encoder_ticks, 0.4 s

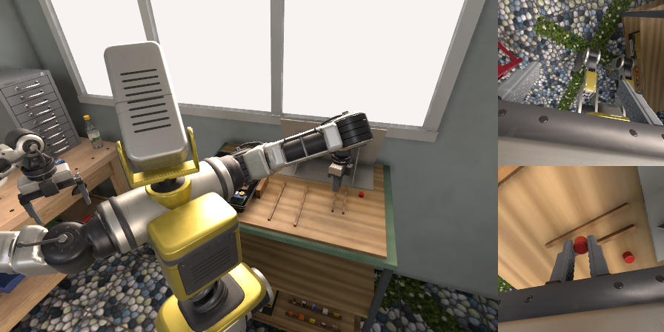R joints 58 141 -102 101 -69 56 -66, 4 -623 85, -1 0 -100, 29 -96 0, 19. L joints 118 65 -86 131 -61 104 -110, 290 230 278, 0 0 -100, 0 -100 0, 110. Torso joints 365. Base. Camera -480 136 768, 68 -48 -56, -60 -80 -5
2713,3649,892,3193,1264,2685,1295,19,3394,2786,1069,3533,1352,3230,793,110,365,0,0,2048

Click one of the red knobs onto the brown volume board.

2632,3619,1010,3366,1212,2660,1535,0,3394,2787,1069,3533,1352,3230,793,110,365,0,0,2048
